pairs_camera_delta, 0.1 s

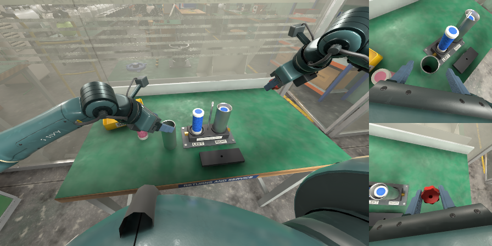R 307 -134 449, 4 14 99, 89 -46 3, 41. L -79 -3 454, 47 21 86, 70 50 -51, 82. Base. Head -14 45. Camera 470, 0 -71 -70

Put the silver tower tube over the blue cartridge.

R: position x=+0 y=+0 z=+0 grip=-12 | L: position x=+6 y=+8 z=+16 rotation rx=-0.1 ry=+0.0 rz=-0.1 grip=-9
